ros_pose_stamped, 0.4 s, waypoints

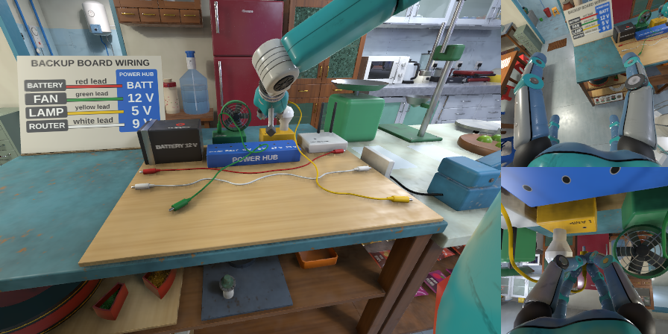R 536 -518 125, 56 -60 -57, 79 18 58, 4, tips 0 -5 122, 9 0 124, 0 13 122, -14 0 121. L 341 368 429, 72 -48 -50, -29 -86 42, 126, tips 0 73 123, 73 0 123, 0 -73 123, -73 0 123. Base. Head -44 28. Camera 142 -63 267, 64 -61 -47, -69 -72 0
right_pose: {position: {x: 0.5364, y: -0.5183, z: 0.1248}, orientation: {x: 0.639, y: 0.616, z: -0.005, w: 0.461}}
right_gripper: {position: 0.0041}
right_thumb: {thumb_x: 0.0000, thumb_y: -0.0049, thumb_z: 0.1217}
right_index: {index_x: 0.0087, index_y: 0.0000, index_z: 0.1240}
right_middle: {middle_x: 0.0000, middle_y: 0.0126, middle_z: 0.1218}
right_ring: {ring_x: -0.0138, ring_y: 0.0000, ring_z: 0.1214}
left_pose: {position: {x: 0.3406, y: 0.3677, z: 0.4294}, orientation: {x: 0.865, y: -0.037, z: 0.426, w: 0.262}}
left_gripper: {position: 0.1261}
left_thumb: {thumb_x: 0.0000, thumb_y: 0.0727, thumb_z: 0.1231}
left_index: {index_x: 0.0728, index_y: 0.0000, index_z: 0.1231}
left_middle: {middle_x: 0.0000, middle_y: -0.0728, middle_z: 0.1231}
left_ring: {ring_x: -0.0728, ring_y: 0.0000, ring_z: 0.1231}
base: {forward: 0.0000, left: 0.0000, turn_left: 0.000}
head: {pan: -0.767, tilt: 0.489}

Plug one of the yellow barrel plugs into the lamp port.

right_pose: {position: {x: 0.5496, y: -0.5307, z: 0.0972}, orientation: {x: 0.619, y: 0.589, z: -0.005, w: 0.519}}
right_gripper: {position: 0.0000}
right_thumb: {thumb_x: 0.0000, thumb_y: 0.0026, thumb_z: 0.1176}
right_index: {index_x: 0.0050, index_y: 0.0000, index_z: 0.1224}
right_middle: {middle_x: 0.0000, middle_y: -0.0202, middle_z: 0.0933}
right_ring: {ring_x: 0.0191, ring_y: 0.0000, ring_z: 0.0934}
left_pose: {position: {x: 0.3410, y: 0.3677, z: 0.4293}, orientation: {x: 0.865, y: -0.037, z: 0.426, w: 0.262}}
head: {pan: -0.764, tilt: 0.488}
